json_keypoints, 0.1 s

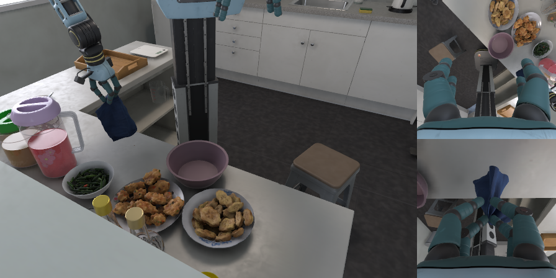R 204 -369 224, -11 11 -99, -71 -71 0, 9, tips 19 -11 131, 19 14 131, -19 12 130, -19 -3 131. L 495 -5 535, 0 0 -100, 0 -100 0, 112, tips 19 66 131, 19 -66 131, -19 -66 131, -19 66 131. Camera 1120 -270 678, -77 21 -60, 27 96 -1
{"right": {"points": [217.6, -382.6, 342.7, 214.6, -359.2, 224.2, 194.4, -379.4, 224.1], "thumb": [18.8, -11.2, 131.2], "index": [18.6, 13.6, 131.1], "middle": [-18.6, 12.3, 130.3], "ring": [-18.6, -2.8, 130.6]}, "left": {"points": [495.2, -5.5, 654.9, 495.0, -71.1, 534.8, 494.9, 60.6, 535.1], "thumb": [18.6, 66.1, 131.0], "index": [18.6, -66.1, 131.0], "middle": [-18.6, -66.1, 131.0], "ring": [-18.6, 66.1, 131.0]}}

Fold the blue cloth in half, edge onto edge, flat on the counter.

{"right": {"points": [217.3, -382.5, 342.8, 214.5, -358.9, 224.3, 194.0, -379.5, 224.2], "thumb": [18.9, -11.4, 131.3], "index": [18.6, 13.9, 131.2], "middle": [-18.6, -23.8, 105.6], "ring": [-18.6, 31.0, 102.0]}, "left": {"points": [495.3, -5.4, 654.9, 495.2, -71.1, 534.8, 495.0, 60.6, 535.0]}}
